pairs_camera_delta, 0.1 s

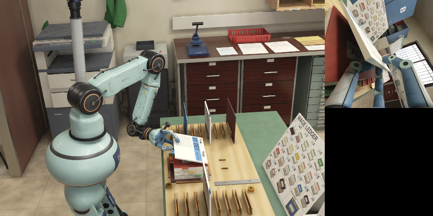R 66 169 1784, 78 24 -58, -52 -26 -81, 8, tips 0 -8 145, 15 9 146, -9 5 143. Base. Camera 1058, -5 -90 -44

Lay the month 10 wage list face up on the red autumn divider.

position x=+0 y=+0 z=+0 rotation rx=+0.0 ry=+0.1 rz=-0.2 grip=-1 thumb thumb_x=+0 thumb_y=-1 thumb_z=+0 index index_x=+0 index_y=+0 index_z=+0 middle middle_x=+2 middle_y=-1 middle_z=-1 | base forward=+0 left=+0 turn_left=+0.0
